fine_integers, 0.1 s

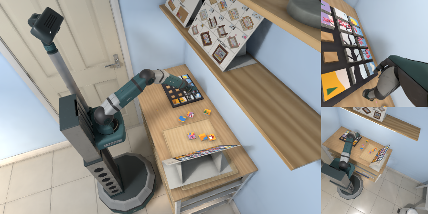R 753 170 63, 8 -15 -99, 90 44 0, 37, tips 16 11 124, 15 83 126, 6 43 74. Base. Camera 178 -784 1227, 19 62 -76, 93 -35 -6
75300,16981,6329,15811,25367,-1310,3714,1552,1109,12424,1519,8298,12582,644,4347,7408,0,0,0

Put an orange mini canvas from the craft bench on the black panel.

77541,10187,6225,12510,24676,-2582,3709,1551,1127,12425,1521,8318,12583,646,4355,7369,10,-1,-4
